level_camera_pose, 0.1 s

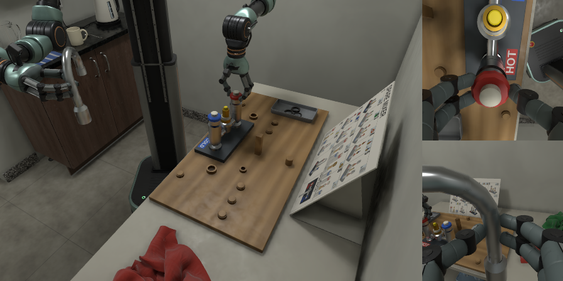R -352 350 640, 97 17 -18, -19 0 -98, 13, tips 0 -15 144, 12 15 145, -12 14 145. L 70 554 926, 1 100 0, -86 0 51, 34, tips 0 25 144, 12 -26 146, -12 -26 145. Base. Camera 717, -2 64 77, 100 3 0
R412587410597517482481500402013t500500500i500500500m500500500 L518638482501600500414500551034t500500500i500500500m500500500 B500500500

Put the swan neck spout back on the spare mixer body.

R412587410597517482481500402000t500531482i500471485m500471485 L518638482500600501414500552019t500480492i500516496m500515496
